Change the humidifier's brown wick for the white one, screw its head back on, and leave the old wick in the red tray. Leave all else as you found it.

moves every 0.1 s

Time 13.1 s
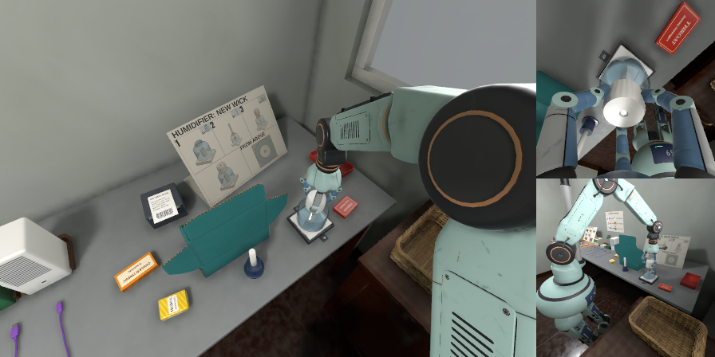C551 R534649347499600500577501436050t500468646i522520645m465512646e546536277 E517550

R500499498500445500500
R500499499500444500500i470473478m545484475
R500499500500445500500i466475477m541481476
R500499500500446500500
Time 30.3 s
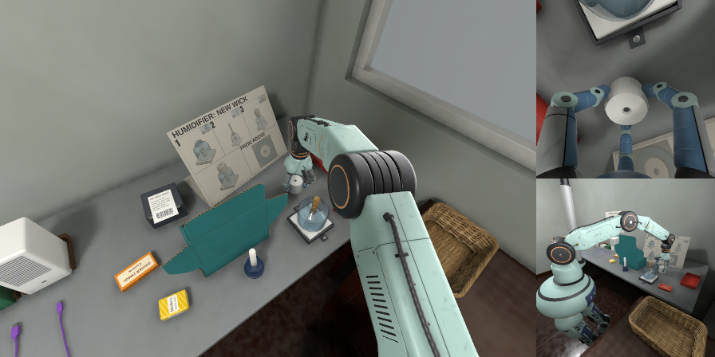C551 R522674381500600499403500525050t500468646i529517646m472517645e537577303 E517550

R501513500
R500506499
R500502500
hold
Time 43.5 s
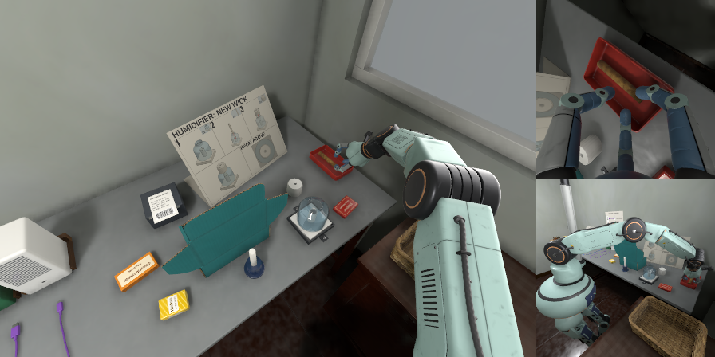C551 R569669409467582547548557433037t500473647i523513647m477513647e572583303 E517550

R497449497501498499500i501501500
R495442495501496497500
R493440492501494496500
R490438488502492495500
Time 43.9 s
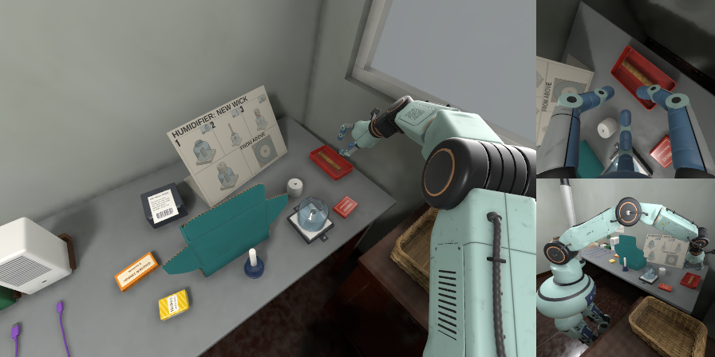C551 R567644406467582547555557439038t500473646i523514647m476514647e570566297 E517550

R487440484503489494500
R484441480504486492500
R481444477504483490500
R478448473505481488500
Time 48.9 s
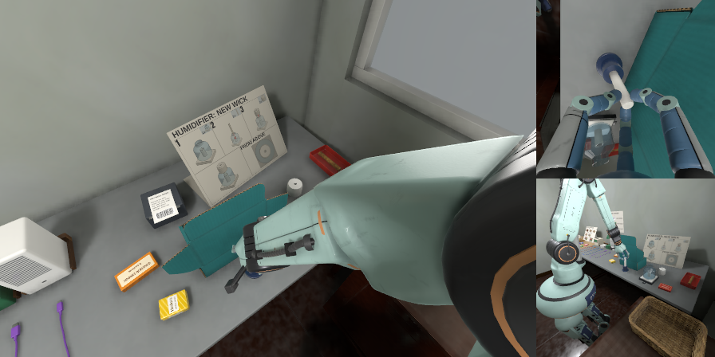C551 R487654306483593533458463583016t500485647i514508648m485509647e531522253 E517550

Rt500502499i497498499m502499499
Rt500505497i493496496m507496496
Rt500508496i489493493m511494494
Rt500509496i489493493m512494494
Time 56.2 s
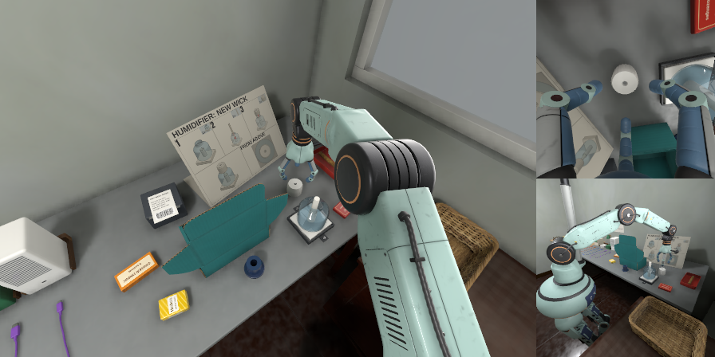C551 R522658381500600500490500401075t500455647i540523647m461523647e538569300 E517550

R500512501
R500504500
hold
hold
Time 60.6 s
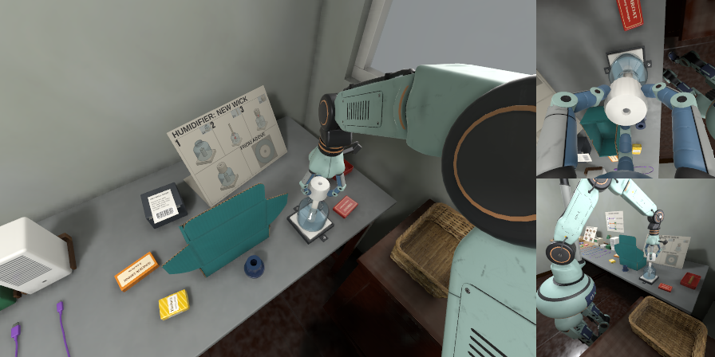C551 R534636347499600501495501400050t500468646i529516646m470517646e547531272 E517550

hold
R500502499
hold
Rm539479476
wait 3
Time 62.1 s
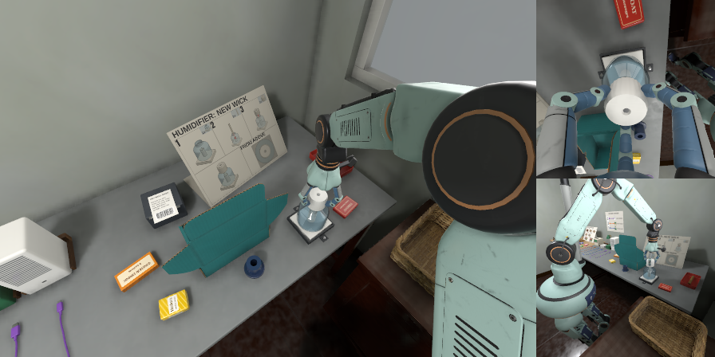C551 R534647346500600500496500400050t500468646i529516646m470517646e546535276 E517550

hold
hold
hold
R500501500500516500500
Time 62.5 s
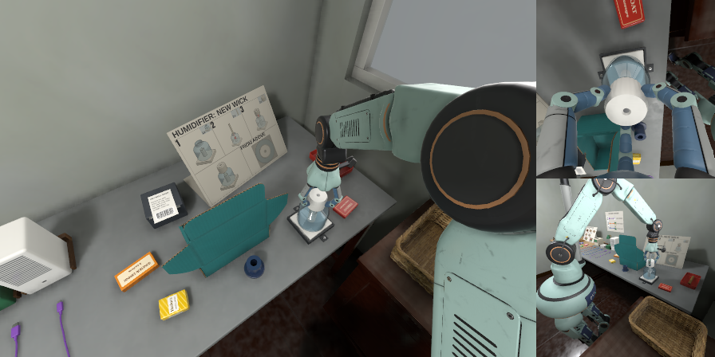C551 R534647346500600500493500400050t500468645i529516646m471517646e546535276 E517550

R500502500500533500500i461479476m539479477
R500502500500544499500
R500502500500551499500
R500502500500554500500
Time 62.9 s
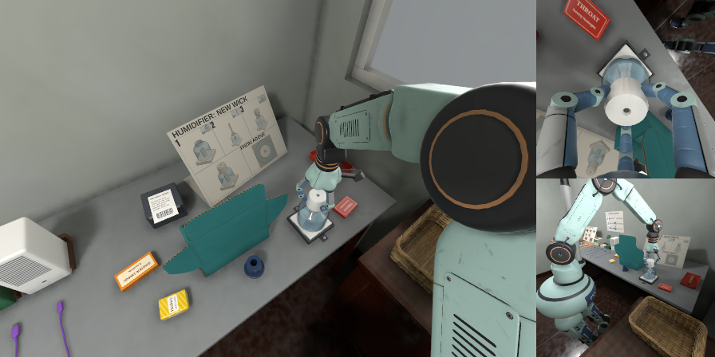C551 R534648346500600500432500427050t500468645i529516646m471518646e546535276 E517550

R500502501500555500500
R500502501500555499500
R500502501500555499500
R500502500500555500500
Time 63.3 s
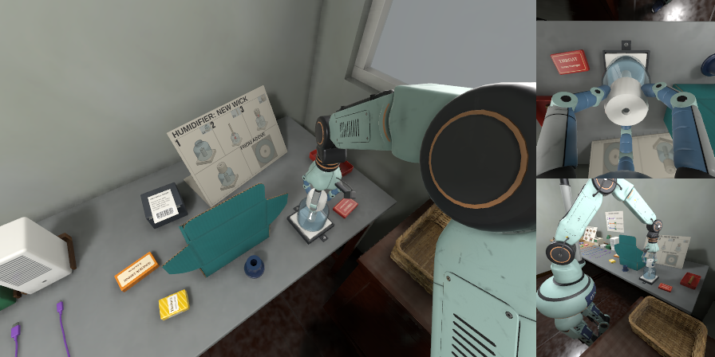C551 R535648347500600500400500500050t500468645i529516646m471518646e546535276 E517550

R500502500500555500500i460481476
R500502501500555499500
R500502501500554499500
R500502501500555499500
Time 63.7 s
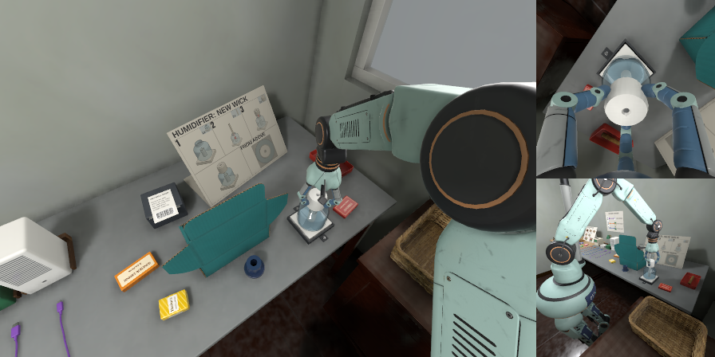C551 R535648347500600500431500572050t500468645i529517646m471518646e546535276 E517550

R500502501500555500500
R500502500500554500500
R500502500500554499500
R500502501500555499500
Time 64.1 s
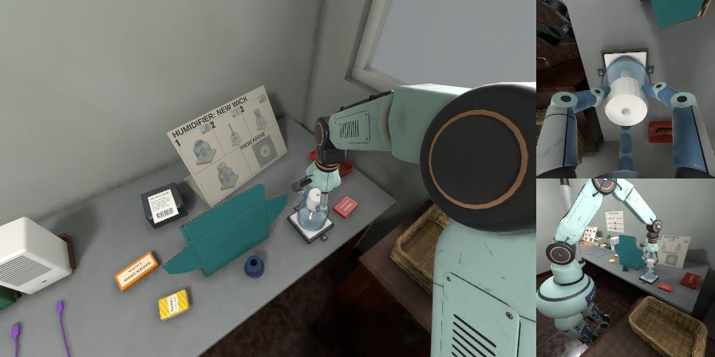C551 R534648346501600500505500600050t500468645i529516646m471518646e546535276 E517550

R501502501500555500500
R501502500500555500500
R501502500500554500500
R501502500500555500500
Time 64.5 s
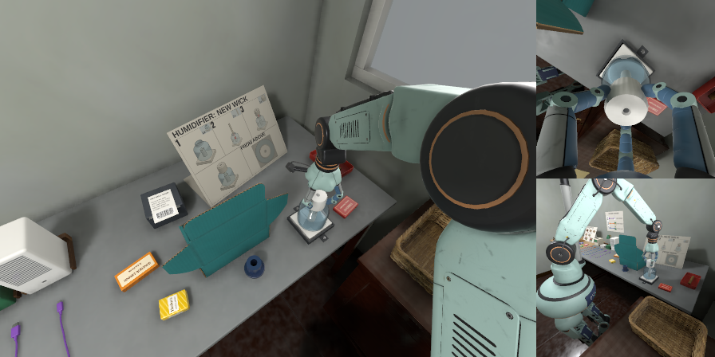C551 R534648347500600501576499565050t500468645i529516646m471517646e546535276 E517550

R501502500499555500500
R501502500499555499500
R501502500500554499500
R501502499500554500500
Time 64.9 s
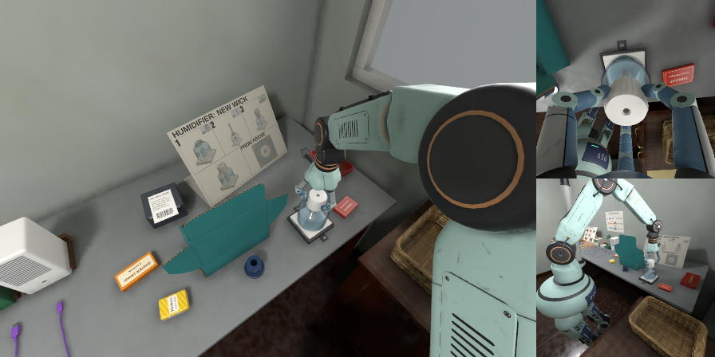C551 R534648347500600500599500489050t500468645i529517646m471517646e546535277 E517550

R502502499500555500500
R501502500500555500500
R501502500500553500500
R501502499500548500500t500529487i460481476
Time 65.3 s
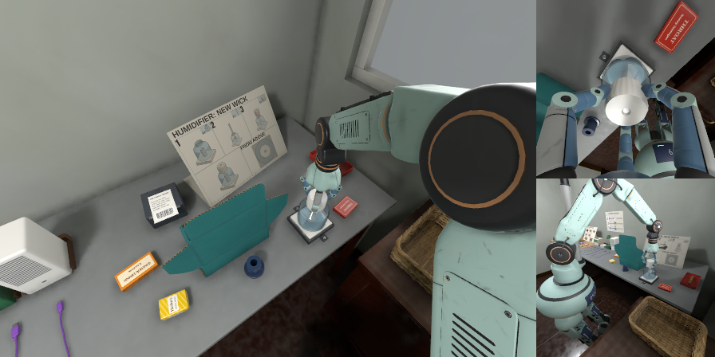C551 R534648347500600501562500422050t500468645i529517646m471517646e546535277 E517550

R500502499499539499500
R500501499499523500500
R500501500500508500500
hold
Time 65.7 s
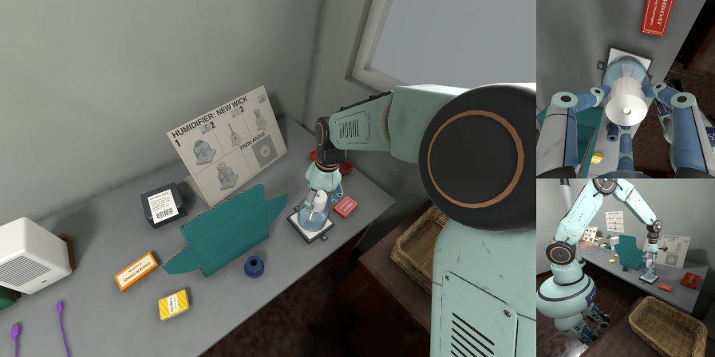C551 R534648347500600500538500407050t500468645i529517646m471517646e546535277 E517550

hold
R500502500500499500500t500522491i468485484m531483485
R500502500500497500500t500508498i488494497m511494497
R500501500500496500500t500499500i501500500m499500500
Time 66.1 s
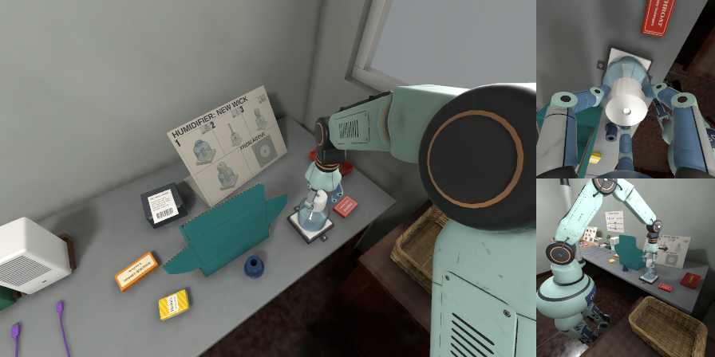C551 R534648347500600500540500408052t500467646i529518647m469517646e546535277 E517550

R500502500500493500500t500497500i503501500m498502500
R500502499500481500500t500495500i504502500m497503500
R500501499499467500500t500493500i506502500m496503500
R500500500499456500500t500494501m497502500
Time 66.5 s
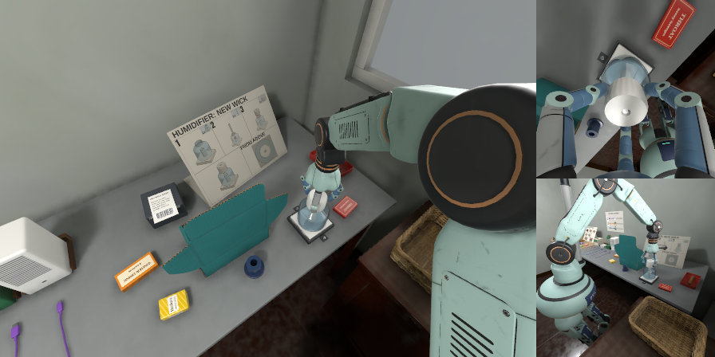C551 R535649346501600500570499429063t500461646i534520647m465520646e546535277 E517550

R500500501500450501500t500497501i503501500
R500500500500448501500
R500499500500447500500
R500499500500446500500
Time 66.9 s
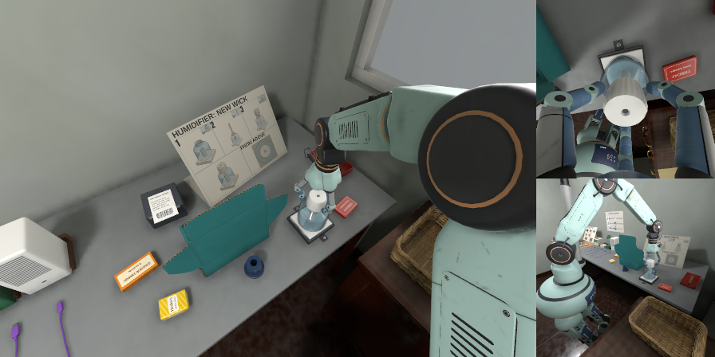C551 R534649347501600500600499500066t500459647i536520647m465521646e546535277 E517550

R500500500500446501500
R500500500499447501500
R500500500499448500500
R500500500500447500500
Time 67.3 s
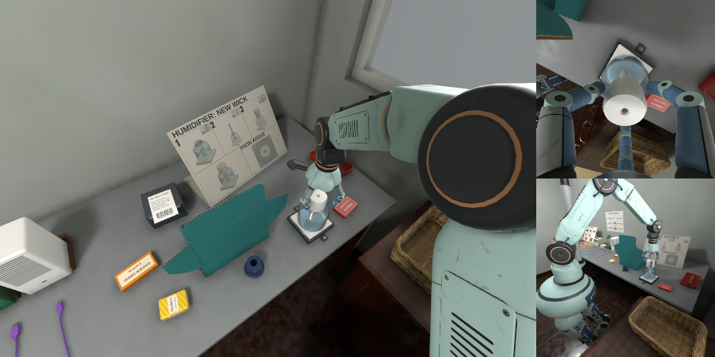C551 R534649346501600500570500571066t500459647i536520647m465521646e546535277 E517550

R500500500500446501500
R500500500500447501500
R500500500500447500500
R500499500500446500500
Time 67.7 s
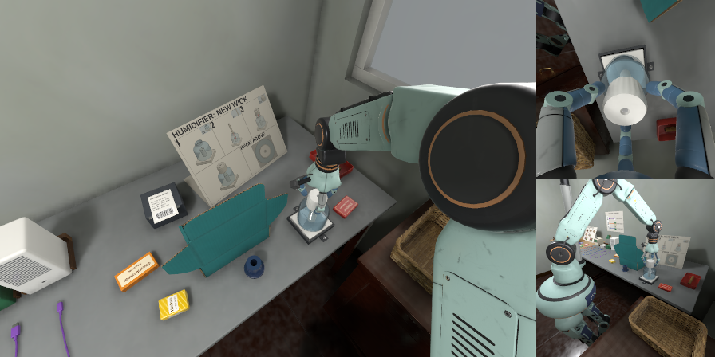C551 R534648346500600500497500600066t500459647i536520647m465521646e546535276 E517550

R500499500499446500500
R500500500499447500500
R500500500500447500500
R500500500500447501500
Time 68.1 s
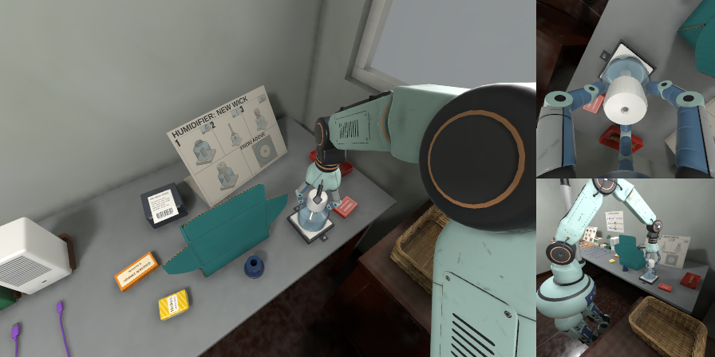C551 R535648346501600500426500567066t500459647i536520647m465521646e546535276 E517550

R500500500500447501500
R500500500500447500500
R500500500500447500500
R499500500499446500500
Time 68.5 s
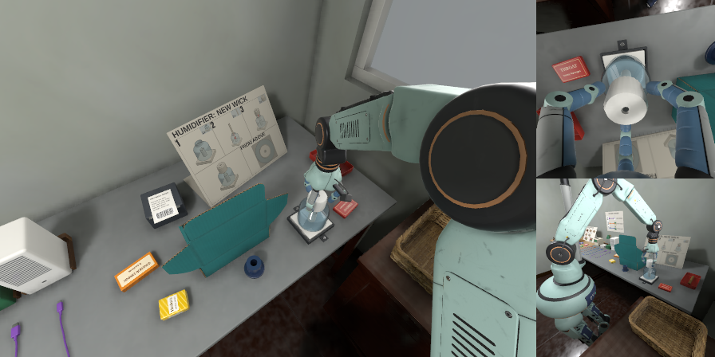C551 R535648346500600500400500493066t500459647i536520647m465521646e546535276 E517550

R500500500500447500500
R500500500500447500500
R500499500500447500500
R500499500500447500500
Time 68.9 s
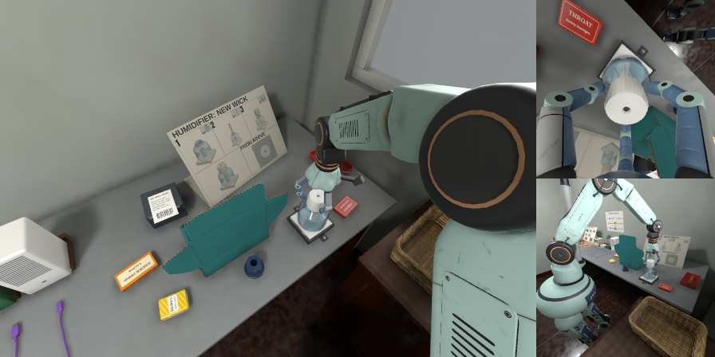C551 R534648347501600500436500424066t500459647i536520647m465521646e546535276 E517550

R500500500500447501500
R500500500499453501500
R500500500500462500500
R500500500500478500500
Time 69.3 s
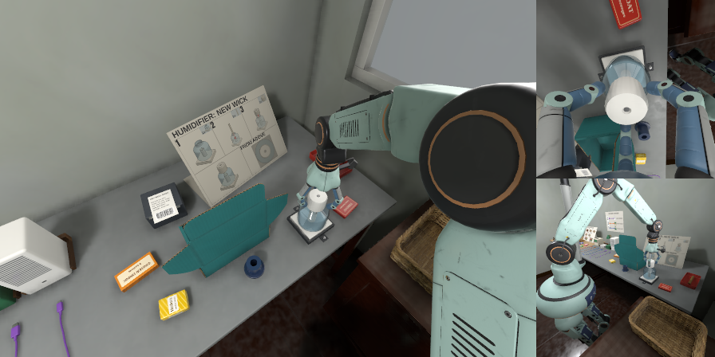C551 R534648346500600500494500400066t500459647i536520647m465521646e546535276 E517550

hold
hold
hold
R500500500500501500500t500505500i496498500m504498500
R500501500500503500500
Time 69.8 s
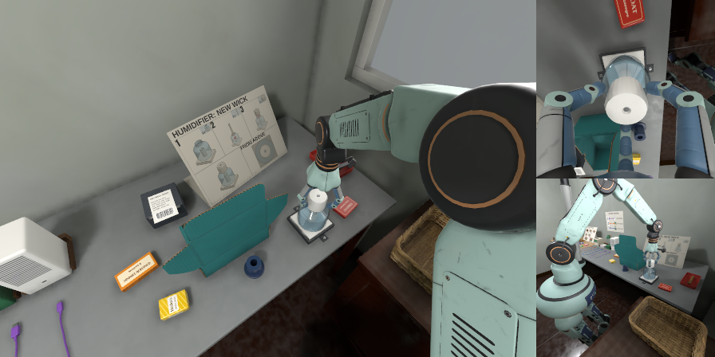C551 R534648346500600500496500400064t500460647i535520647m465520646e546535277 E517550

R500501500500504500500t500505500i496498500m504498500
R500501500500504500500t500505500i496498500m504498500
R500500500500503500500t500505500i496498500m503498500
R500500500500503500500t500501500i499500500m503497500
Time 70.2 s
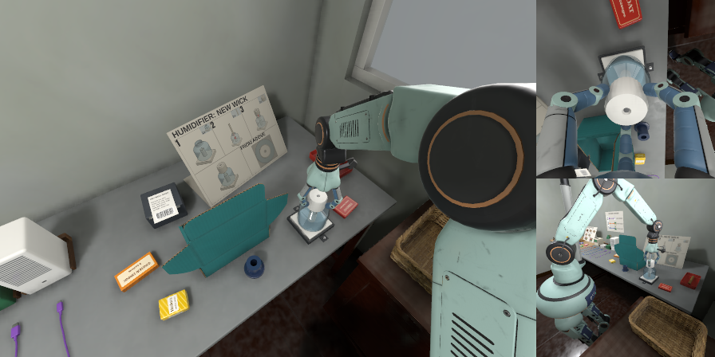C551 R534648347500600500490500400055t500466647i532518647m469518646e546535277 E517550

R500500500500505500500t500512496i485492495m514491496
R500501500500508500500t500524490i470483486m528483487
R500501500500519500500t500533484i460478476m538478477
R500500500500531499500m537478477
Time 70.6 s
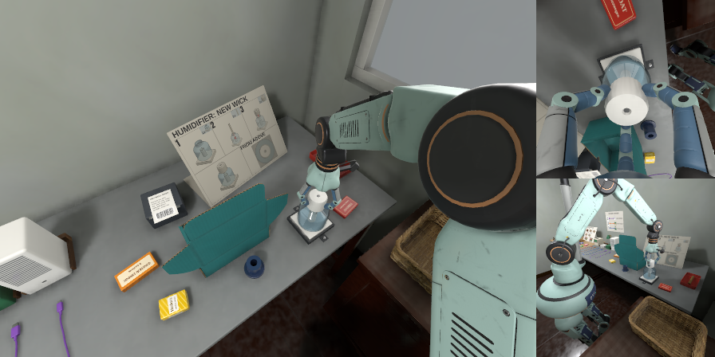C551 R534648347500600500475500403050t500468646i530517646m471517646e546535277 E517550

R500500500500542499500t500531485
R500500500501550500500
R500500500501553500500t500530486
R500500500500553499500
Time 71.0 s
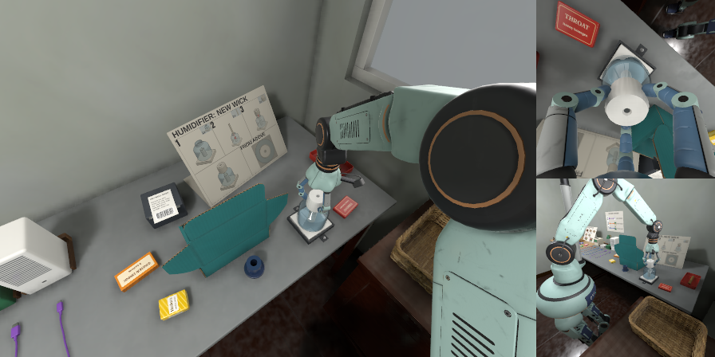C551 R534649346500600500418500443050t500469646i530517646m471517646e546535277 E517550

R500500500500552499500
R500500500500553499500
R500500500500553499500
R500500500500553499500
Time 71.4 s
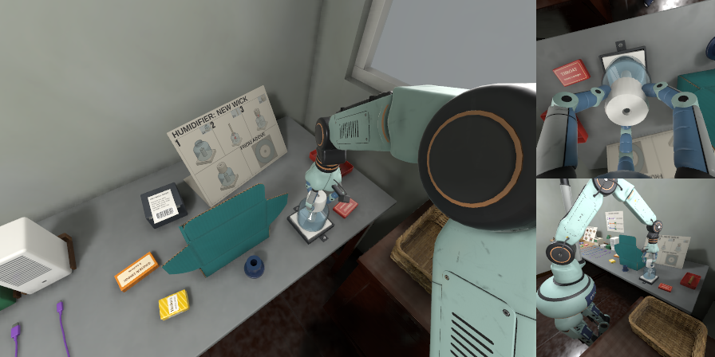C551 R534649346500600500402500518050t500469646i530517646m471517646e546535277 E517550

R500500500500553499500
R500500501500553499500
R500500501501553499500
R500501500501553499500
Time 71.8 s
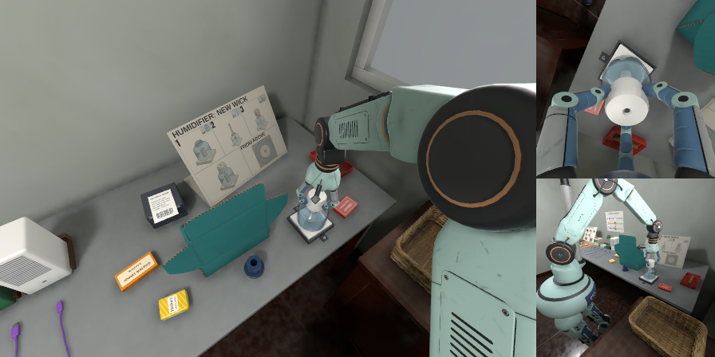C551 R534649346500600500436501577050t500469646i530517646m472517646e546535277 E517550

R501501500500553500500
R501501501500553500500
R501501501500553499500
R500501501500553499500
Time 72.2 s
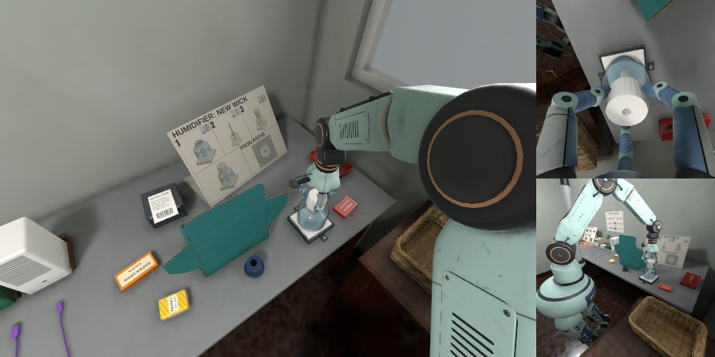C551 R534649346500600500511500599050t500468646i530517646m471517646e546535277 E517550

R500501501500553500500
R500501501500553500500
R501501500500553499500
R501501500500553499500
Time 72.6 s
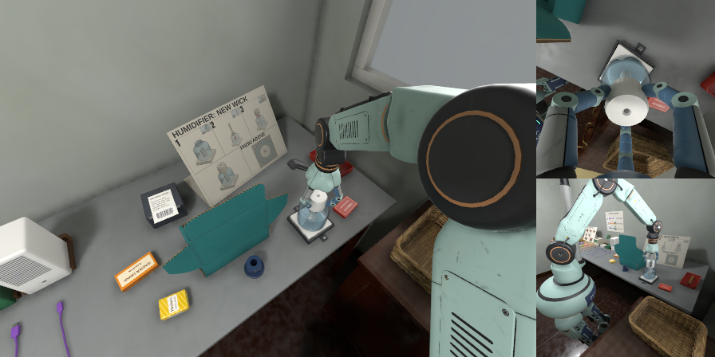C551 R534649346500600500585500553050t500468646i530517646m471517646e546536277 E517550

R500501501500553499500
R500501501500553499500
R501501500500553500500
R501501500501553500500
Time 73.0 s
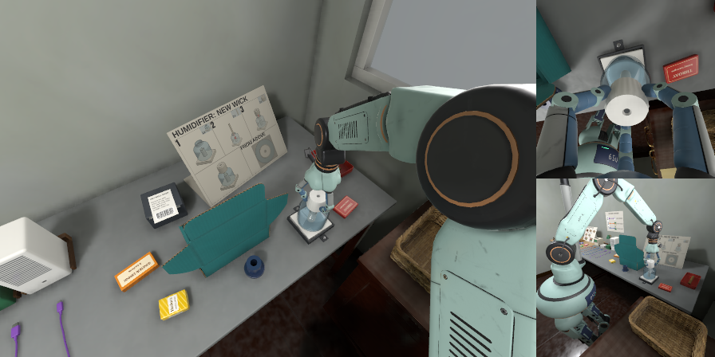C551 R534649347500600500597500477050t500468646i530517646m471517646e546536277 E517550

R501501500500554499500
R500500500500551499500
R500500500500546499500
R501500500500538500500
